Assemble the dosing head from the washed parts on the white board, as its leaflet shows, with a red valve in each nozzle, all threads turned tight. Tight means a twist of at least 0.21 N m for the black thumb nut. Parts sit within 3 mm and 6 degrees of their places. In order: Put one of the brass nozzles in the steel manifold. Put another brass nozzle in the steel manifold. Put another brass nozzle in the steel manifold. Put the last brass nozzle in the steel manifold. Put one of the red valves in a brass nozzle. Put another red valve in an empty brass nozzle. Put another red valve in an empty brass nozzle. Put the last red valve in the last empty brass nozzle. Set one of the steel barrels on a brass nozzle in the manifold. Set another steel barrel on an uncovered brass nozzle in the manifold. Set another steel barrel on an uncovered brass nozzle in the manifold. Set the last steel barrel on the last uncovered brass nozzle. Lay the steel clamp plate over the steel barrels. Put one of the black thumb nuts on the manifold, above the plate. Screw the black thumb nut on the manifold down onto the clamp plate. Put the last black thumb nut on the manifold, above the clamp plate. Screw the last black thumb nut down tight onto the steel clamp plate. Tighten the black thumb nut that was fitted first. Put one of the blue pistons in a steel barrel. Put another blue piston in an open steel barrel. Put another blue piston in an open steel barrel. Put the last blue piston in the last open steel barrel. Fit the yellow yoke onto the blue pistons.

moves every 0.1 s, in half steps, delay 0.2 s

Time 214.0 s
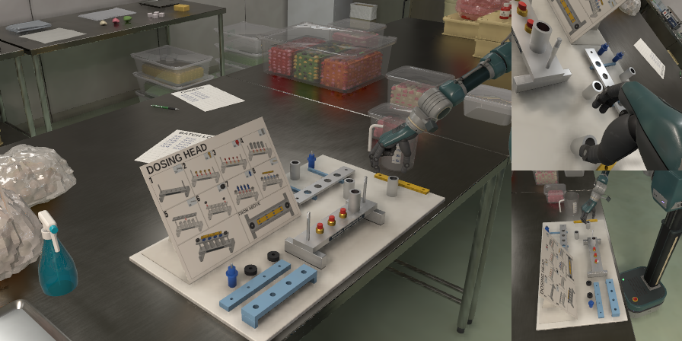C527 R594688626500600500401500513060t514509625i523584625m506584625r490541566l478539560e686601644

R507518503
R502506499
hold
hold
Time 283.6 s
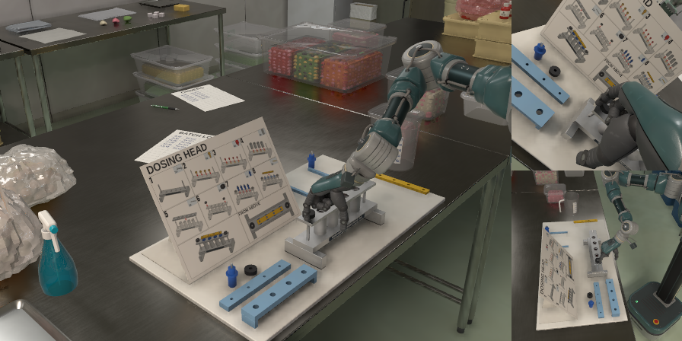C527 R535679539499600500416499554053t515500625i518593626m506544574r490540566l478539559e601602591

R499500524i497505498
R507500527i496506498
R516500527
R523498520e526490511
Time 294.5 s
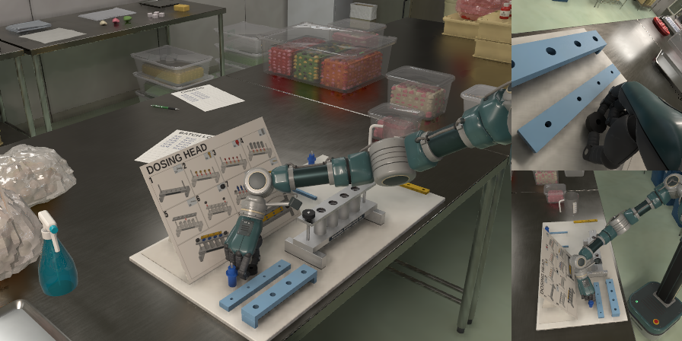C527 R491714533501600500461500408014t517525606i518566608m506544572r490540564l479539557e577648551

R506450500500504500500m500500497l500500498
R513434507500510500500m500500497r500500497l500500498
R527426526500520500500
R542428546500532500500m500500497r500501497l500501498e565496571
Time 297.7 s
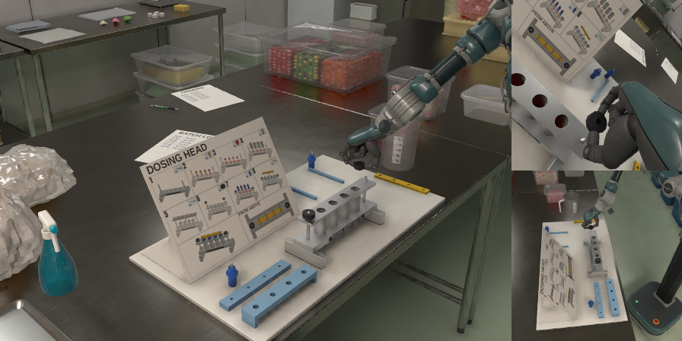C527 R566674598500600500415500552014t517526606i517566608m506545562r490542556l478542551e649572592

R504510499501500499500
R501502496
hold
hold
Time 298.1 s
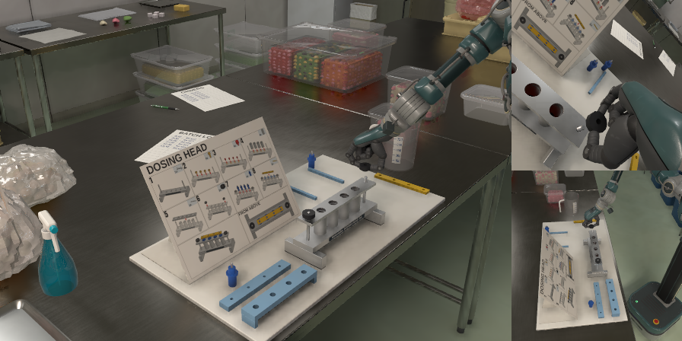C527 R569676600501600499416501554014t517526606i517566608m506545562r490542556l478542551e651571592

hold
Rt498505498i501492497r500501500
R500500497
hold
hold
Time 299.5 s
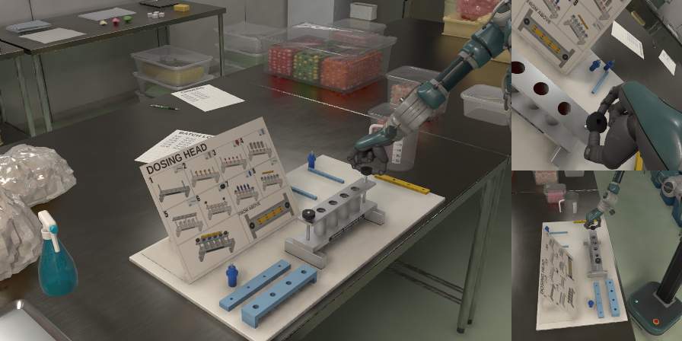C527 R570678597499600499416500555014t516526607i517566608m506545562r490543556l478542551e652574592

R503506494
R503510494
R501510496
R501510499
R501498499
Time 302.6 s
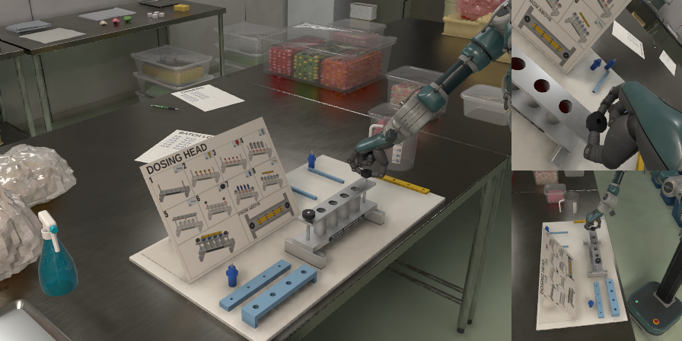C527 R570680597499600499416499554014t517527606i517566608m506545562r490543556l478542551e652576593

R501492496
R503486497
R503486497
R500492497
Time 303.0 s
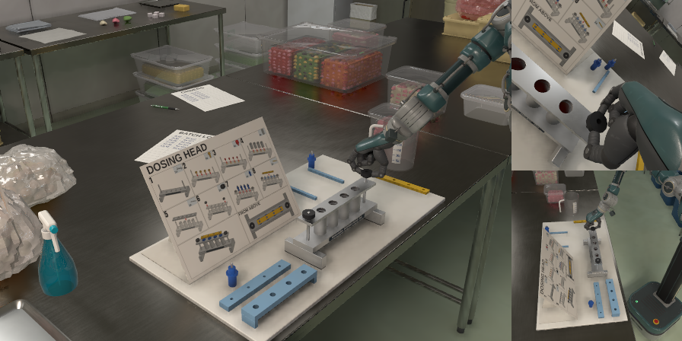C527 R570680597499600499416499554014t517527606i517566608m506545562r490543556l478542551e652575593

hold
R501498499501500499500
hold
hold
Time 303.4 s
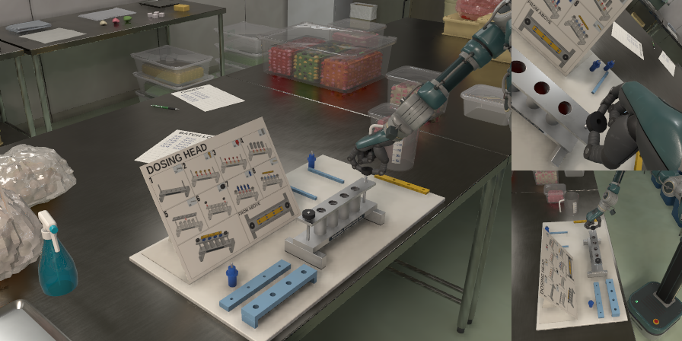C527 R570678597499600499416499554014t517527606i517566608m506545562r490543556l478542551e652574592

hold
R500502497
R499506499
R499510499501500501500
R500510497
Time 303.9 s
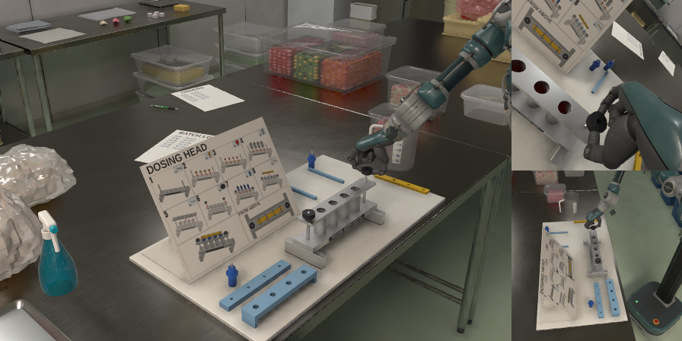C527 R570678597499600500416500554014t517527606i517566608m506545562r490543556l478542551e652574592

R501510496
R501510496503500500500
R501498496500500500500
R501494496500500500500
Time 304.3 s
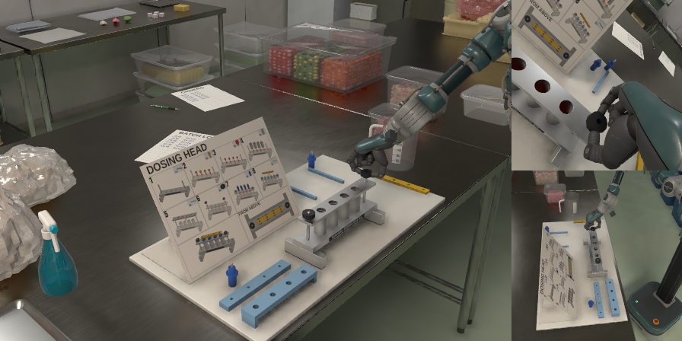C527 R570680597499600500416499554014t517527606i517566608m506545562r490543556l478542551e652576593

hold
hold
hold
hold
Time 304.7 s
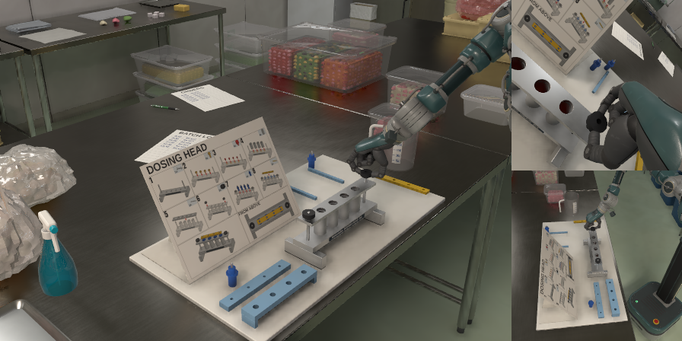C527 R570680597499600501416499554014t516527606i517566608m506545562r490543556l478542551e652576593

R503490497
R501484496
R500484497
hold
hold
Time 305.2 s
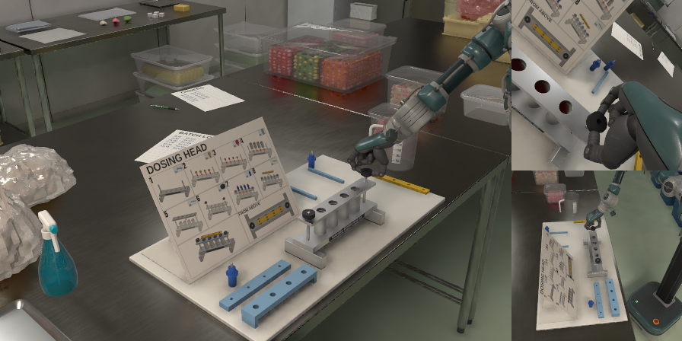C527 R570678597499600501416499554014t517527606i517566608m506545562r490543556l478542551e652575593

R501500499
hold
R501502499
R501506501
R501510501
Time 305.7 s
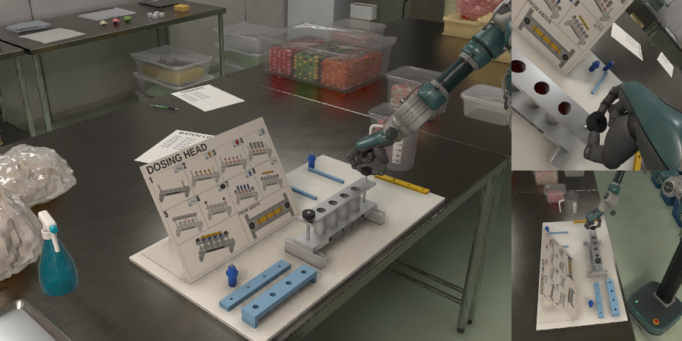C527 R570678597499600501416499554014t517527606i517566608m506545562r490543556l478542551e652574592

R501510501501500501500
R501510499
R501508499t500504498i501492496
R500508497
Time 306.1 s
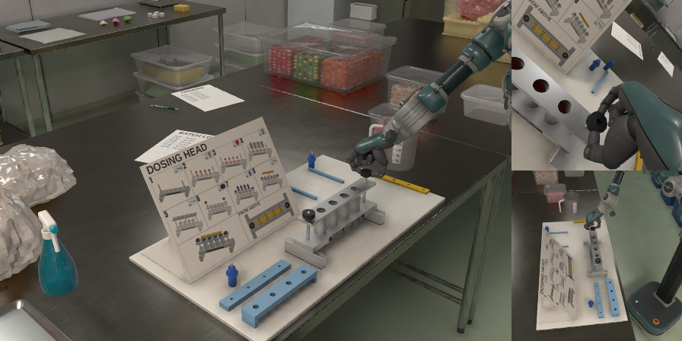C527 R570680598498600501416498554014t517527606i517566608m506545562r490543556l478542551e652576593

R500508497
R500510497
R501510499500500503500
hold
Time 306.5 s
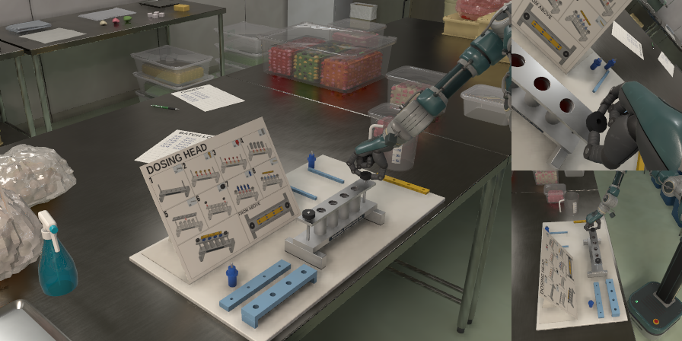C527 R570682598498600501416498554014t517527606i517566608m506545562r490543556l478542551e652578593

R501498499500500500500
hold
hold
hold
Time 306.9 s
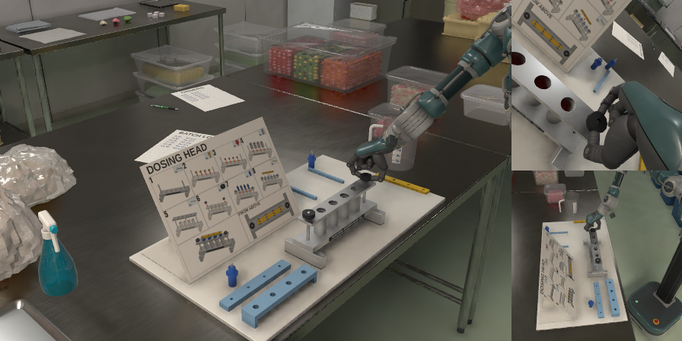C527 R570683598498600501416498554014t517527606i517566607m506545562r490543556l478542551e652579594

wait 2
Rt500504499
Rt500502500i501496499
R500498497t500500499i500500501
R500498494t500499500i500501500
R498500493t500498499i500502499
R498500493t500497500i500502499
R501498493t499496500i499503499
R504496493t498491501i498509500m500499505r500498504l500500502
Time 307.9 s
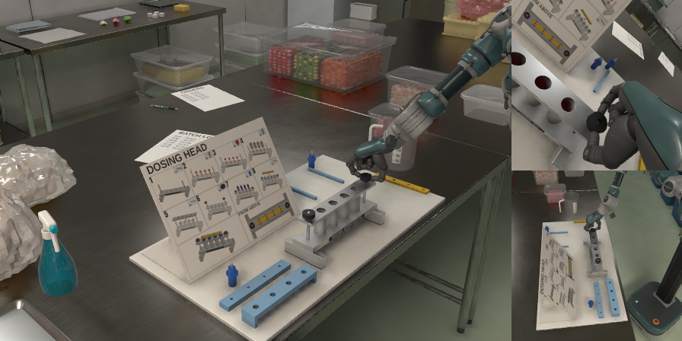C527 R570683597498600501416498554017t517524606i517568607m506545562r490543556l478542551e652579594

R507494493t498488508i498513507m500498507r500499504l500499503
R507492493t499486513i498516515m500498508r500497504l501497504
R507492493t500485515i499517516m500500506r500499505l501498505
R507492496t500488510m500501505r500499505l500500503
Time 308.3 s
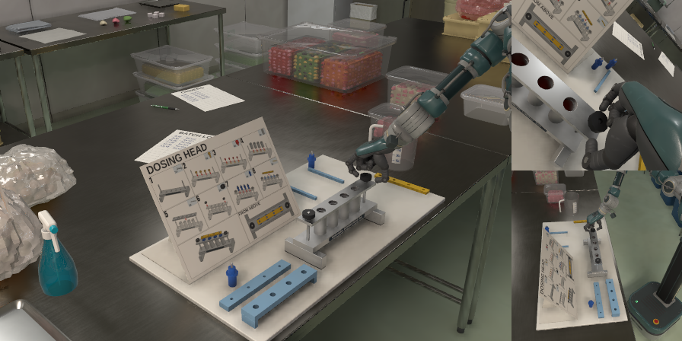C527 R570682596498600501416498554032t515514611i515580612m506543568r490541560l478541553e653579594

R507492496t501493505r500501503l500500503
R507490493r500500502
R508490491r500500502
R513492490t499500500l501500501
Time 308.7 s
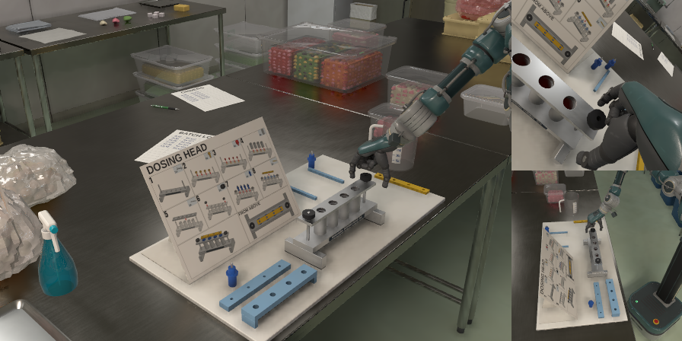C527 R571681596498600501416498554054t515500624i515594625m506544574r490540565l478539558e653577593

R520492488
R527494493
R534494497
R534494500
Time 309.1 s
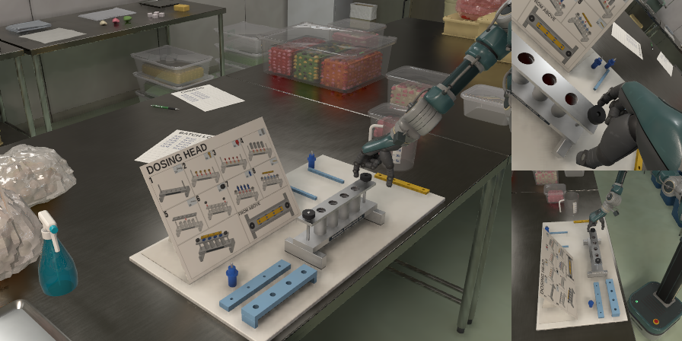C527 R574679594498600501416497554054t515500625i515594625m506544574r490540566l479539559e654574592

R531496497
R525496491
R522498486i501495501
R517498480i501493502
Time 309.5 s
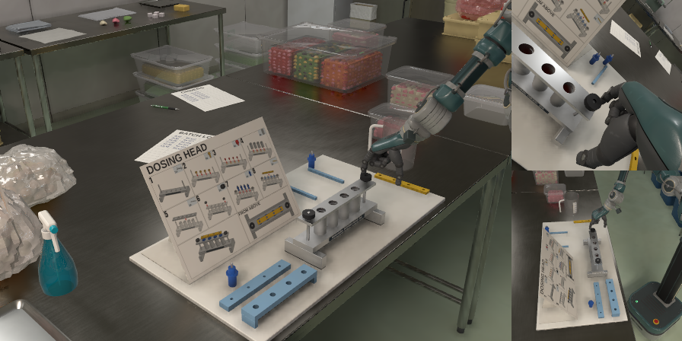C527 R580679595498600501416497554056t515500625i514599624m506544574r490540566l479539559e657570590

R511498474i502492502
R502498469
R494500469i503494501
R484500468i505496501
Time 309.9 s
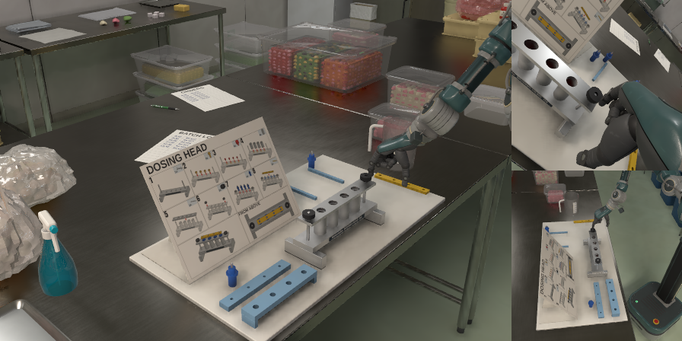C527 R584678592498600502416497555054t515500625i512595625m506544574r490540566l479539559e659569589

R477502472
R474502481i505504500
R476500493i502506500
R479500502i501508499
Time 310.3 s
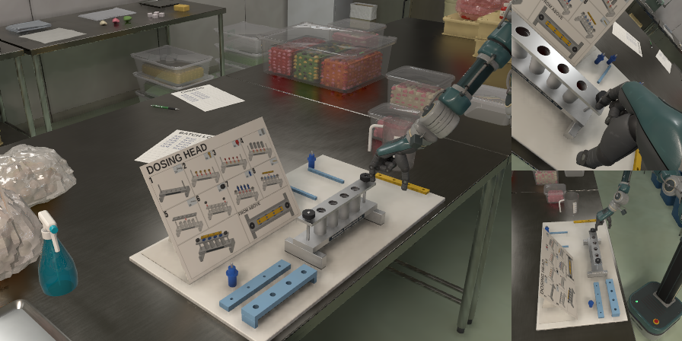C527 R581678587498600501416497554050t515500625i516586626m506544574r490540566l479539559e658571590

R480498509i500510499
R485498516i500511499
R490498521501500501500i498510498
R499498524i497508498
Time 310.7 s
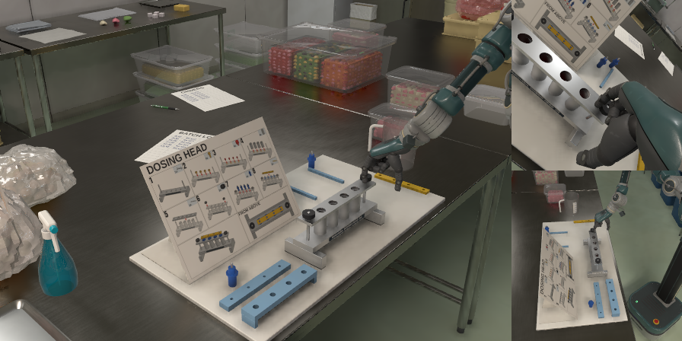C527 R577679587498600501416498554052t515500625i519590627m506544574r490540566l479539559e656573591

R506498525i496506498
R514498525i495502499
R520500520i495498500
R524500512i496495501
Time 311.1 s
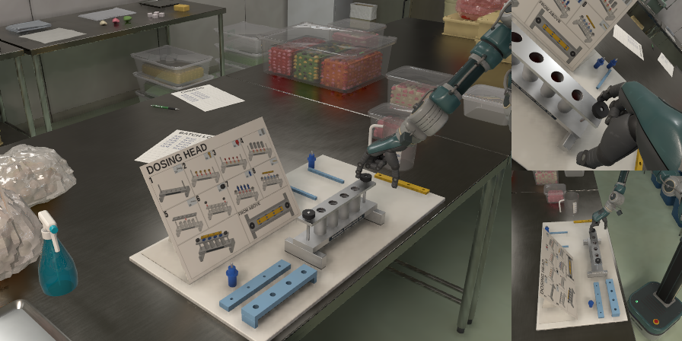C527 R576679592497600501415497553058t515500625i518601624m506544574r490540566l479539559e656573591

R524498504i497493501
R523498494i499492501
R518500487i500492501
R512500481i501493501
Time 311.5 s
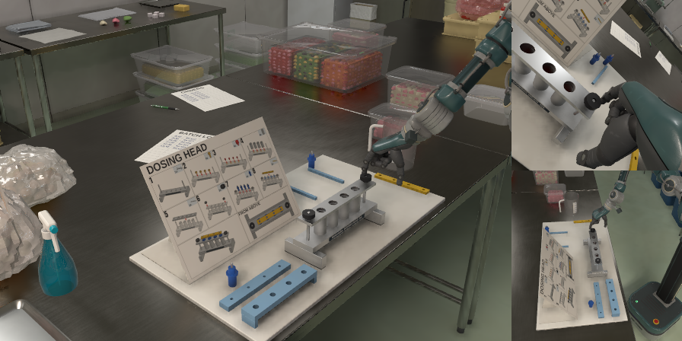C527 R581679594497600501416497554056t515500625i513599624m506544574r490540566l479539559e658570590

R508500477i502493502
R502498472i503493502
R495500470i504494502
R487500468i505496501
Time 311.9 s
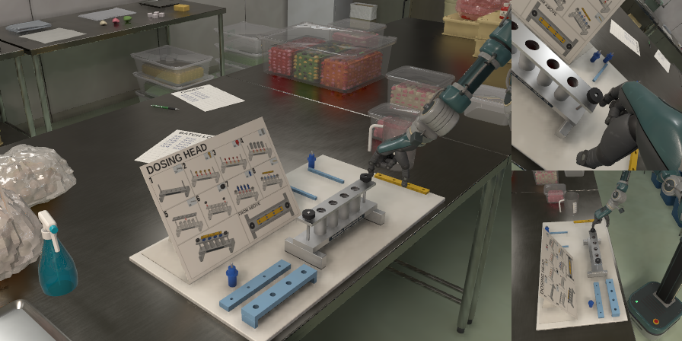C527 R583679592497600502416497554054t515500625i511595625m506544574r490540566l479539559e660570589

R480500475i505501500
R474500483i504505500
R476500493i502507500
R479500502i500508499
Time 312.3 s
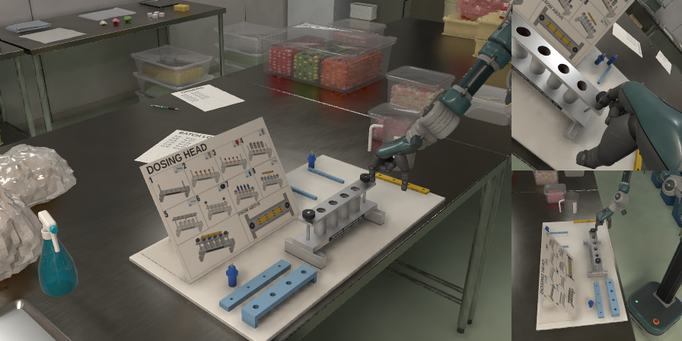C527 R581679587497600501416497554050t515500625i516586626m506544574r490540566l479539559e659571590

R482498510i499510499
R485498516i499511498
R492498523i499510498
R500498525i498509498
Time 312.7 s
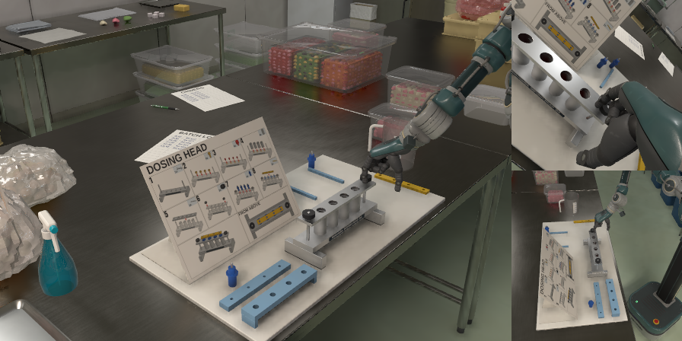C527 R577679587497600501415497553052t515500625i518590627m506544574r490540566l479539559e657574591

R507498527i496506498
R514498525
R520498520i497498500
R524498512i496495501
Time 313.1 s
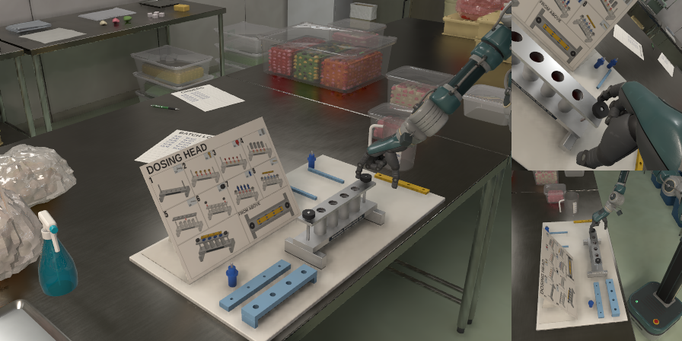C527 R576679591497600501415497553058t515500625i518602624m506544574r490540566l479539559e657573591

R524500504i497493502
R521500495i497491502
R520500488i500490502
R515500481i501492501
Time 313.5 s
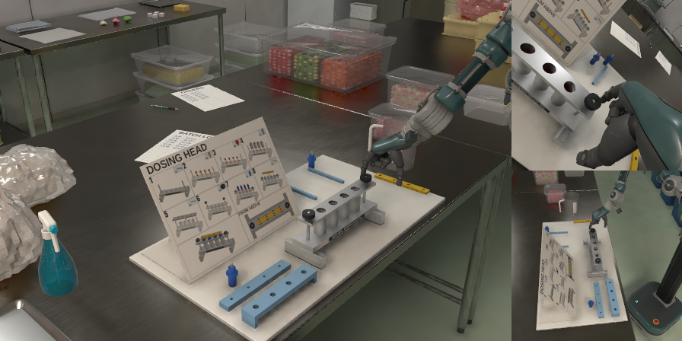C527 R581679594497600501416497554057t515500625i513600624m506544574r490540566l479539559e659571590

R508498477i502492501
R502498472i503493501
R495498470i504495501
R487500470i504498501e486508506
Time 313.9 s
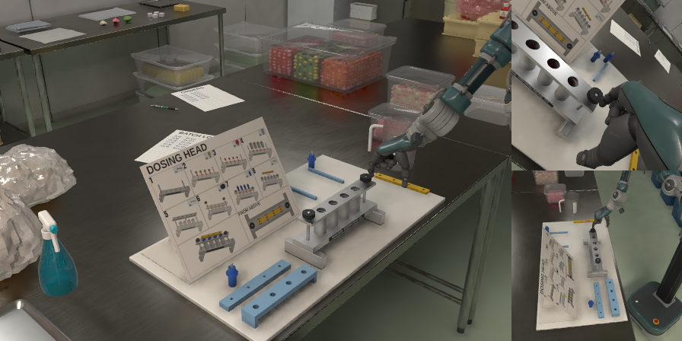C527 R583679592497600502416497554054t515500625i512593625m506544574r490540566l479539559e660570589

R478500476i504503501
R476500485i503506501
R476500493i502508500
R477498503i502510499
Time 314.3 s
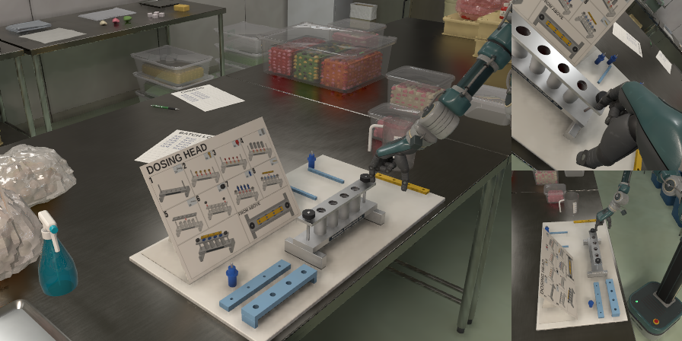C527 R581679587497600502416497554050t515500625i515586626m506544574r490540566l479539559e658571590

R480498509i501512498
R485498516i499512498
R490500521i499510498
R498498525i497508498
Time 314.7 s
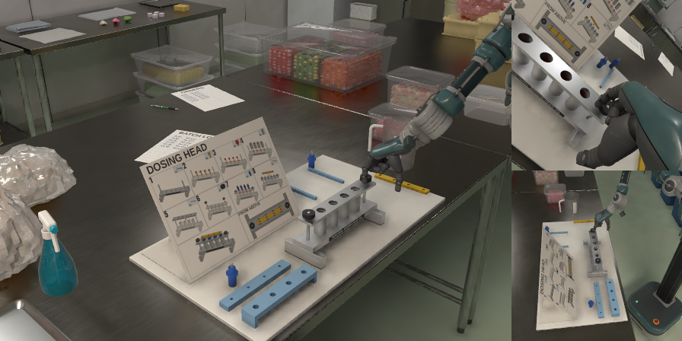C527 R577679587498600501415497553053t515500625i519591626m506544574r490540566l479539559e657574591

R505498527i498506498
R514498525i496502499
R520498520i497498500
R524498512i497495501
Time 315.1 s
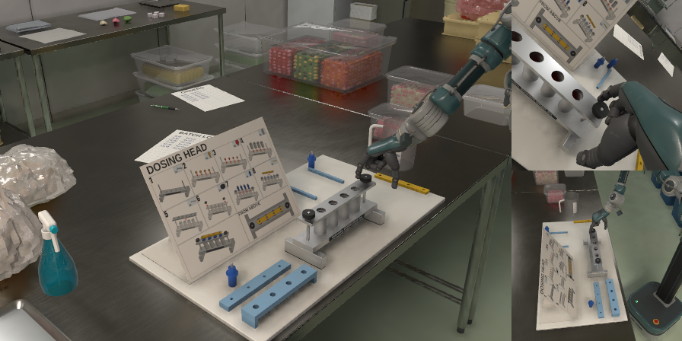C527 R576679591497600501415497553058t515500625i518602624m506544574r490540566l479539559e656573591

R523500505i497493501
R516500501i497491501
Ri498489502
R503498497i500490502
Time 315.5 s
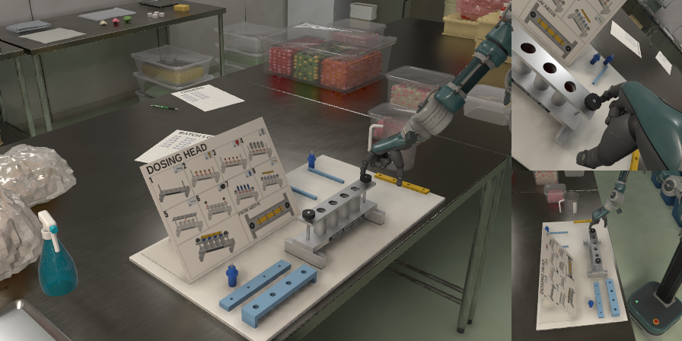C527 R580679594497600501416497553058t515500625i514602623m506544574r490540566l479539559e658571590

Ri501491502
Ri502492501
hold
Ri502494501
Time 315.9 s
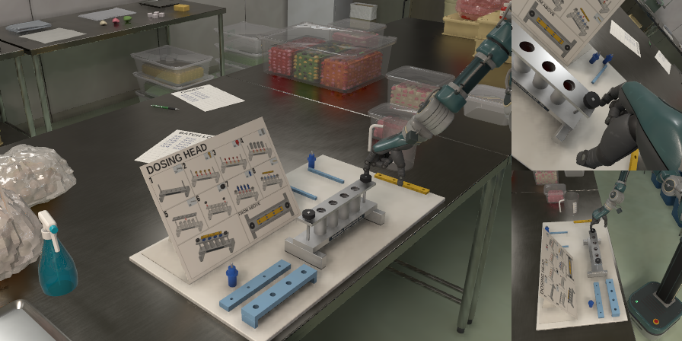C527 R581679595497600502416497554055t515500625i513595625m506544574r490540566l479539559e659571590

Ri503495501
hold
R504500490i503496501
R511500483i503496501
R515500476
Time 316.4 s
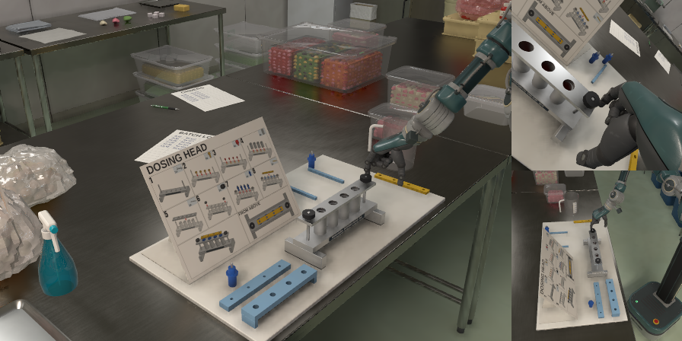C527 R581679595497600502416497554054t515500625i514593625m506544574r490540566l479539559e659571589

R512500473i504496502
R504502470
R495500470
R490500470i503502500
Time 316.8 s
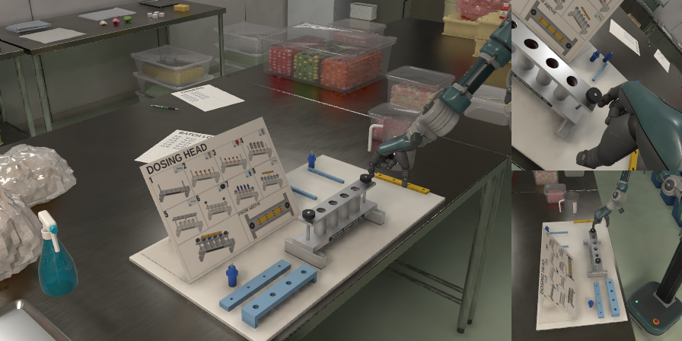C527 R584679592497600502416497555053t515500625i514591626m506544574r490540566l479539559e660570589

R486500478i501504499
R481500482i500505499
R480500489i499505499
R479498496i499507499
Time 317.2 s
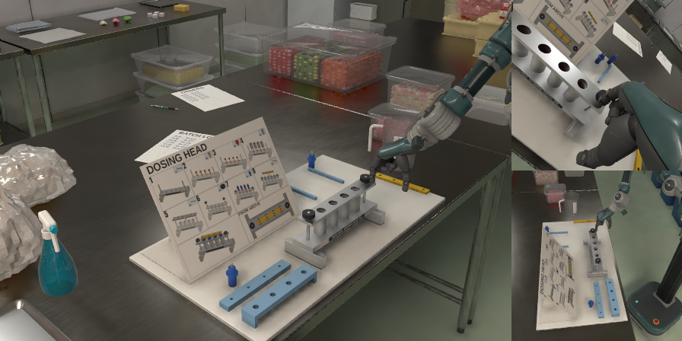C527 R582679587497600502416497554052t515500625i517589627m506544574r490540566l479539559e659572590

R480500503
R485498510i498504499
R489498517
R495498523
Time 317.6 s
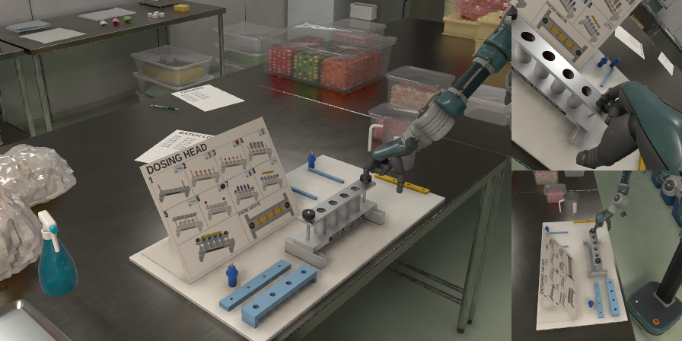C527 R578679586497600501416497553053t515500625i517592626m506544574r490540566l479539559e657575591

R502500527i497505498
R512498528i496505498
R519498527
R523496525i495498500
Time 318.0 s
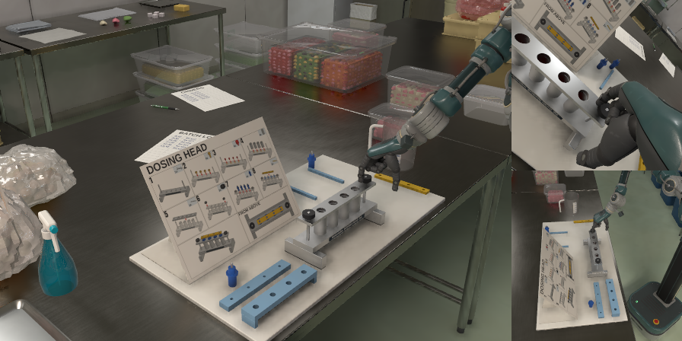C527 R576679589497600501415497553055t515500625i518595626m506544574r490540566l479539559e657575591

R520492525i495493501
R514484522i497491502
R509476511i499493502
R504478501i502498501
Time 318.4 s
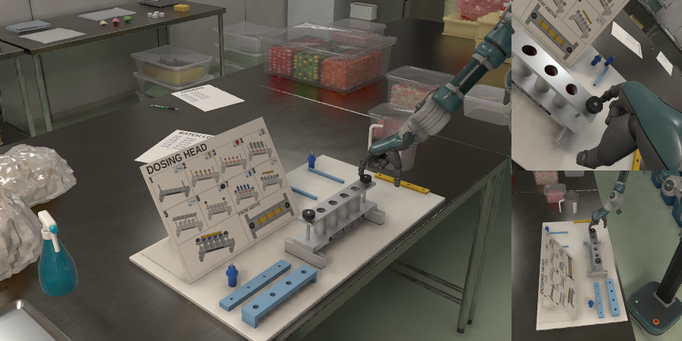C527 R579679595497600501415497553057t515500625i513600624m506544574r490540566l479539559e659572590

R503486497
Ri502500500
hold
hold
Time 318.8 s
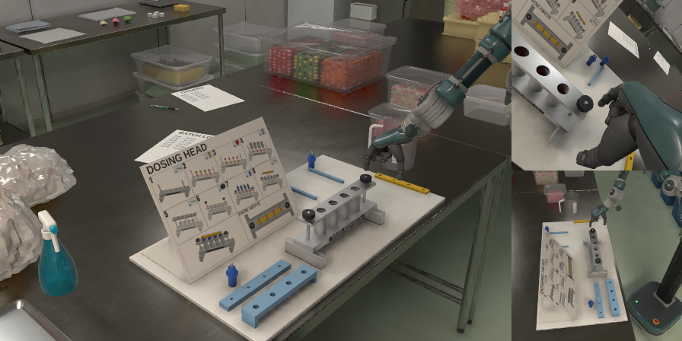C527 R580675596497600501416497554054t515500625i514594625m506544574r490540566l479539559e660568588

R493500499500484500500t500504500i500496499
R484500499500468500500t500507496i500490490
R472498500501460499500t500510489i500488485
R466500500501460499500t501512483i501489484
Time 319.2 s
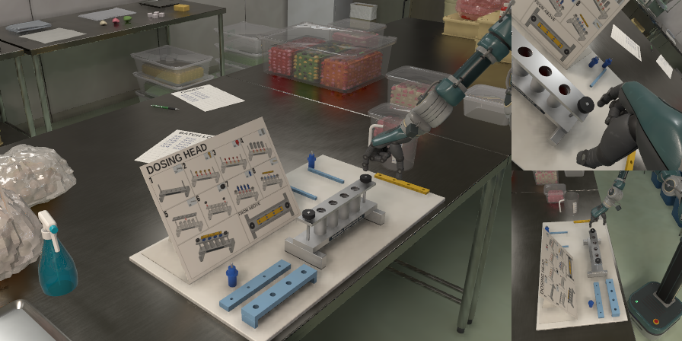C527 R579675596497600501412497548050t515502625i515591625m506544574r490540566l479539559e659567588

R463502501500458500500t501509486i502492491
R467506499500458500500i501496496
R476512499500460500500t500504497i500497499
R483518497500460500500t499500500i500499500
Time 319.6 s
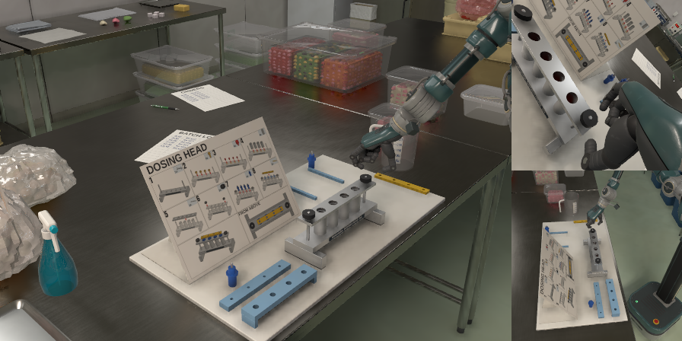C527 R573676597498600501402498520029t516516608i516576608m506544574r490540566l479539559e653566589

R491522497500460500500t500503500i501496500m500500499r500500499l500500499
R499524499500460500500t500501500i500499500m500500501l500500501
R501522499500460500500t501504499i500497499m500500499l500500499
R501520499500460500500t501501499i500502500m500500501r500500501l500500501
